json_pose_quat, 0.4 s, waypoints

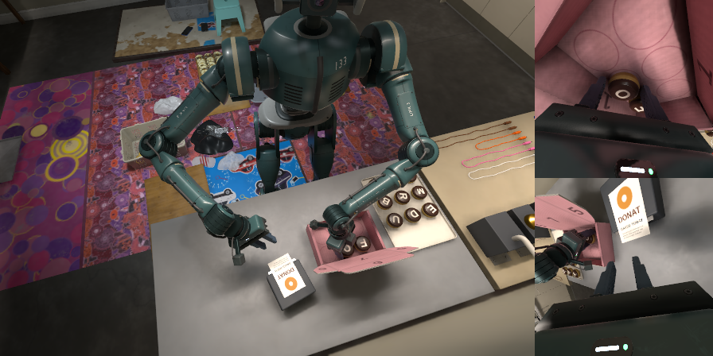R 485 -196 161, 15 55 -82, 22 -83 -52, 30. L 507 72 27, 25 28 -93, -74 67 1, 61. Base. Camera 688 -209 946, -48 5 -88, 14 99 -2
{"right": {"position": [0.485, -0.196, 0.161], "rotation": [0.280, -0.951, -0.084, -0.101], "gripper": 0.030}, "left": {"position": [0.507, 0.072, 0.027], "rotation": [0.173, -0.398, 0.897, 0.081], "gripper": 0.061}, "base": [0.000, 0.000, 0.000]}

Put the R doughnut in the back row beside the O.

{"left": {"position": [0.507, 0.073, 0.088], "rotation": [0.174, -0.397, 0.897, 0.081]}}
